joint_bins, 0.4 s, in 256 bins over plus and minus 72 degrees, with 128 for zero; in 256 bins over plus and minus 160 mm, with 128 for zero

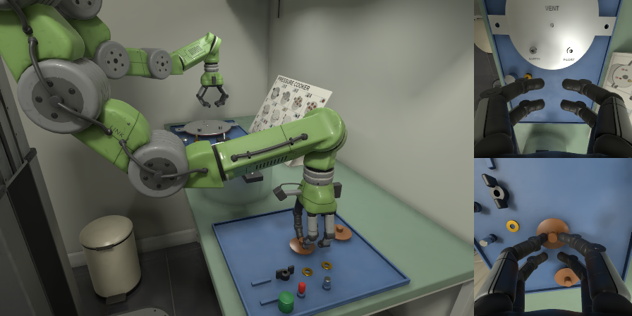R joints 5 13 18 72 134 129 47, 540 -240 34, 0 0 -100, 15 99 0, 14, tips 18 -14 147, 18 15 147, -18 14 146, -18 -17 146. L joints 38 22 48 36 131 133 -88, 503 531 154, 0 0 -100, 100 -1 0, 24, tips 18 20 131, 18 -20 131, -18 -20 131, -18 20 131. Torso joints 777. Base. Camera 225 -689 465, 28 87 -41, 95 -31 -1

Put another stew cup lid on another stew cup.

128 128 128 128 128 128 128 29 128 126 128 128 131 128 128 124 128 128 132 128 128 128 128 128 128 128 128 49 128 128 128 128 128 128 128 128 128 128 128 128 128 128 128 128
